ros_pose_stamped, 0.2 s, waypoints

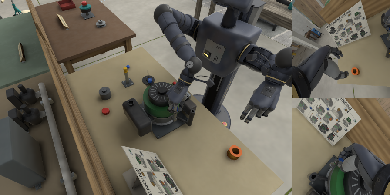R 531 128 955, 0 0 -100, 99 13 0, 7, tips 28 40 121, 22 60 124, 5 64 125, -10 43 56, -22 42 51. L 400 371 1072, 0 0 -100, -98 -22 0, 58, tips 15 -10 125, 24 -83 126, 6 -83 125, -10 -40 66, -22 -39 60. Base. Camera 933 450 1639, -37 -53 -76, -78 62 -4
right_pose: {position: {x: 0.5308, y: 0.1280, z: 0.9547}, orientation: {x: 0.661, y: 0.750, z: 0.002, w: 0.000}}
right_gripper: {position: 0.0073}
right_thumb: {thumb_x: 0.0284, thumb_y: 0.0400, thumb_z: 0.1211}
right_index: {index_x: 0.0224, index_y: 0.0604, index_z: 0.1238}
right_middle: {middle_x: 0.0054, middle_y: 0.0642, middle_z: 0.1248}
right_ring: {ring_x: -0.0100, ring_y: 0.0432, ring_z: 0.0557}
right_little: {little_x: -0.0220, little_y: 0.0419, little_z: 0.0507}
left_pose: {position: {x: 0.4005, y: 0.3712, z: 1.0718}, orientation: {x: -0.780, y: 0.626, z: 0.000, w: 0.000}}
left_gripper: {position: 0.0577}
left_thumb: {thumb_x: 0.0152, thumb_y: -0.0104, thumb_z: 0.1246}
left_index: {index_x: 0.0239, index_y: -0.0830, index_z: 0.1255}
left_middle: {middle_x: 0.0061, middle_y: -0.0833, middle_z: 0.1253}
left_ring: {ring_x: -0.0102, ring_y: -0.0403, ring_z: 0.0657}
left_little: {little_x: -0.0218, little_y: -0.0388, little_z: 0.0598}
base: {forward: 0.0000, left: 0.0000, turn_left: 0.000}

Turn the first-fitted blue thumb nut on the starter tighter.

right_pose: {position: {x: 0.5302, y: 0.1259, z: 0.9553}, orientation: {x: 0.663, y: 0.749, z: 0.000, w: 0.002}}
right_gripper: {position: 0.0000}
right_thumb: {thumb_x: 0.0199, thumb_y: 0.0529, thumb_z: 0.1169}
right_index: {index_x: 0.0215, index_y: 0.0518, index_z: 0.1210}
right_middle: {middle_x: 0.0055, middle_y: 0.0523, middle_z: 0.1204}
right_ring: {ring_x: -0.0101, ring_y: 0.0435, ring_z: 0.0556}
right_little: {little_x: -0.0217, little_y: 0.0418, little_z: 0.0507}
left_pose: {position: {x: 0.3998, y: 0.3700, z: 1.0726}, orientation: {x: -0.780, y: 0.626, z: 0.000, w: 0.001}}
left_thumb: {thumb_x: 0.0152, thumb_y: -0.0105, thumb_z: 0.1246}
left_index: {index_x: 0.0239, index_y: -0.0829, index_z: 0.1255}
left_middle: {middle_x: 0.0061, middle_y: -0.0842, middle_z: 0.1253}
left_ring: {ring_x: -0.0102, ring_y: -0.0402, ring_z: 0.0656}
left_little: {little_x: -0.0215, little_y: -0.0388, little_z: 0.0599}
